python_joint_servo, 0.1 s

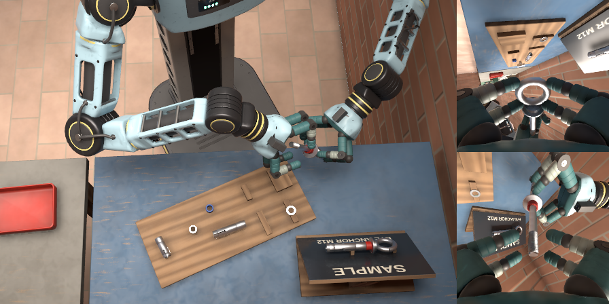R joints 34 33 -43 128 -136 70 143, 462 3 220, 48 61 -63, -34 79 51, 33, tips 19 -25 109, 19 24 109, -19 24 109, -19 -24 109. L joints 30 53 -54 113 96 -33 -153, 451 39 133, 26 -86 -44, 96 17 24, 33, tips 19 25 110, 19 -24 110, -19 -21 110, -19 21 109. Torso joints 700. Base. Camera 708 -297 1228, -30 15 -94, 44 90 0
right.servo_j([0.588, 0.584, -0.756, 2.228, -2.371, 1.214, 2.502])
right.gripper.move(0.033)
right.move_thumb(0.019, -0.025, 0.109)
right.move_index(0.019, 0.024, 0.109)
right.move_middle(-0.019, 0.024, 0.109)
right.move_ring(-0.019, -0.024, 0.109)
left.servo_j([0.522, 0.927, -0.937, 1.968, 1.680, -0.574, -2.674])
left.gripper.move(0.033)
left.move_thumb(0.019, 0.025, 0.110)
left.move_index(0.019, -0.024, 0.110)
left.move_middle(-0.019, -0.021, 0.110)
left.move_ring(-0.019, 0.021, 0.109)
torso.move(0.700)
base.move(0.000, 0.000, 0.000)

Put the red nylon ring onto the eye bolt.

right.servo_j([0.643, 0.703, -0.671, 2.255, -2.178, 1.284, 2.372])
right.move_index(0.019, 0.025, 0.109)
left.servo_j([0.523, 0.928, -0.936, 1.969, 1.680, -0.574, -2.672])
left.gripper.move(0.017)
left.move_thumb(0.019, 0.014, 0.105)
left.move_index(0.019, -0.006, 0.098)
left.move_middle(-0.018, -0.008, 0.102)
left.move_ring(-0.019, 0.006, 0.098)
